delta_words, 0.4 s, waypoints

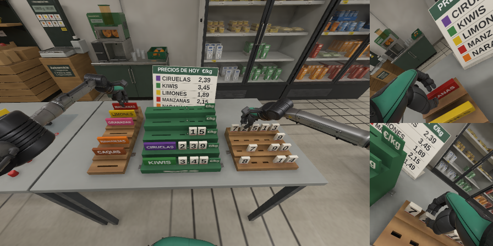R 305 443 476, -2 100 7, 0 -7 100, 7, tips 15 36 124, 24 58 125, 6 58 125, -10 40 63, -21 39 57. L -358 404 629, 1 100 7, 3 7 -100, 22, tips 15 -28 124, 24 -66 126, 7 -65 125, -10 -40 66, -22 -39 60. Base. Head 6 38. Camera 544, 0 67 74, 100 1 0

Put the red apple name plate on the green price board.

R left 1 up 28 tipaway 0 close 7t502514495i499492498m499492497r500500496l500500497 L right 0 close 1t500499500m500500500l500500500 B500500500
